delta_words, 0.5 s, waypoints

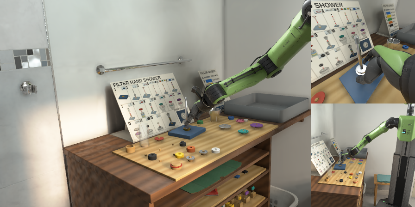R 128 357 1243, -59 80 12, 20 0 98, 33, tips 15 14 124, 15 80 126, 7 44 69, -10 42 61. Base. Camera 427, -1 21 98, 100 6 0

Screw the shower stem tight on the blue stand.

R left 1 down 1 away 2 tipaway 1 ccw 42 tipright 7 open 1t500499500i500501500m500500505r500499504 B500500500
